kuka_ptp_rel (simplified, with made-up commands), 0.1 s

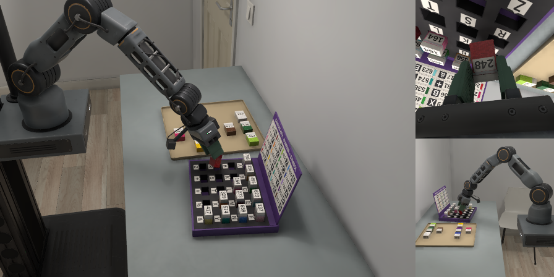R joints 27 40 96 12 19 -60, 573 -251 100, 41 -14 -90, -32 90 -29, 33. Torso joints 525. Base. Camera 383 -1138 804, 15 79 -59, 98 -18 2

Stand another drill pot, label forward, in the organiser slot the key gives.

PTP_REL {A1 1.27, A2 0.88, A3 -0.95, A4 8.33, A5 -0.14, A6 -5.45}
GRIP(29.4)
